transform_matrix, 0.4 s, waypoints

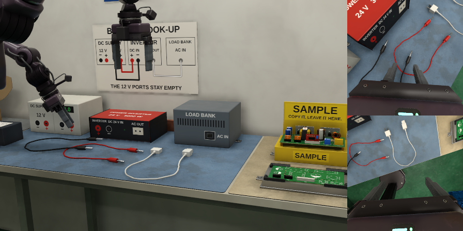R 416 -297 344, 0 0 -100, 0 -100 0, 110. L 497 109 107, 33 -33 -89, -70 -72 1, 44. Base. Camera -481 -1103 468, 78 58 -23, 59 -81 -4
right matrix: 1.000 0.000 -0.002 0.416 0.000 -1.000 0.002 -0.297 -0.002 -0.002 -1.000 0.344; gripper: 0.110
left matrix: 0.639 -0.696 0.327 0.497 -0.614 -0.718 -0.329 0.109 0.464 0.009 -0.886 0.107; gripper: 0.044
base: 0.000 0.000 0.000

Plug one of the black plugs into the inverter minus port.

right matrix: 1.000 0.000 -0.001 0.417 0.000 -1.000 0.001 -0.298 -0.001 -0.001 -1.000 0.344
left matrix: 0.384 -0.895 0.225 0.495 -0.777 -0.445 -0.446 0.100 0.499 -0.003 -0.866 0.070
